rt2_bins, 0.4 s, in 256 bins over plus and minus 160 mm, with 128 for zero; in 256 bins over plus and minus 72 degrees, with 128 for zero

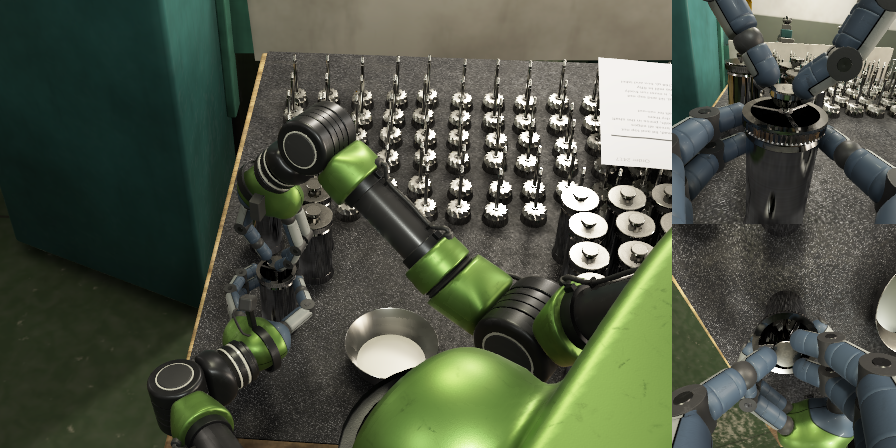R 698 -79 144, 0 0 -100, -89 -46 0, 10, tips 0 -14 145, 12 13 146, -12 13 146. L 691 -74 98, 63 -78 -1, -78 -63 0, 45, tips 0 30 144, 12 -33 146, -12 -31 146. Camera -161 510 1157, 57 -46 -68, -64 -77 -1

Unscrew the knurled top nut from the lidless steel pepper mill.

0 127 129 127 128 129 210 234 128 128 129 128 128 128 128 128 128 128 128 128 128 128 128 194 128 128 128 128 128 128 128 128 128
